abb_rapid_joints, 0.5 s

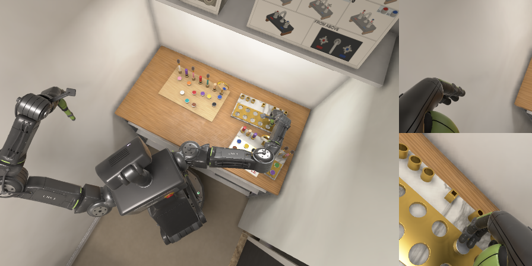R joints 79 129 -108 73 116 -37 -20, 51 -777 59, -6 7 -100, 68 -73 -9, 41, tips 15 19 124, 24 74 125, 6 75 125, -10 40 66, -22 39 59. L joints -34 147 91 88 106 -101 56, 399 129 535, 0 0 -100, -100 0 0, 96, tips 15 12 123, 21 -106 124, 4 -106 125, -13 -107 122, -28 -104 102. Torso joints 446. Base. Camera -180 -152 1304, 28 -15 -95, -48 -88 0
T_ROB_R: MoveAbsJ [79.1,128.6,-107.7,73.2,116.4,-36.7,-19.8], vmax, fine, tool0;
T_ROB_R: g_MoveTo 40.8;
T_ROB_R: Set_thumb [14.6,18.8,124.3];
T_ROB_R: Set_index [24.0,74.4,125.2];
T_ROB_R: Set_middle [6.2,74.8,125.3];
T_ROB_R: Set_ring [-9.9,40.3,65.6];
T_ROB_R: Set_little [-21.6,39.0,59.5];
T_ROB_L: MoveAbsJ [-34.2,147.1,91.1,87.6,105.7,-101.5,56.5], vmax, fine, tool0;
T_ROB_L: g_MoveTo 96.0;
T_ROB_L: Set_thumb [15.0,12.0,123.1];
T_ROB_L: Set_index [21.1,-105.6,124.2];
T_ROB_L: Set_middle [4.0,-106.2,125.3];
T_ROB_L: Set_ring [-12.5,-106.9,121.5];
T_ROB_L: Set_little [-28.1,-104.4,102.2];
Set_torso [445.5];
Set_base [0.0,0.0,0.0];

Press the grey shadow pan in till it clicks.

T_ROB_R: MoveAbsJ [81.2,127.6,-110.8,71.7,116.6,-36.5,-20.7], vmax, fine, tool0;
T_ROB_R: Set_thumb [14.8,18.4,124.2];
T_ROB_R: Set_middle [6.2,75.4,125.4];
T_ROB_R: Set_ring [-9.9,40.4,65.1];
T_ROB_R: Set_little [-21.4,38.9,59.7];
T_ROB_L: MoveAbsJ [-34.2,147.5,91.1,87.3,105.7,-101.5,56.7], vmax, fine, tool0;
Set_base [0.1,0.0,0.0];
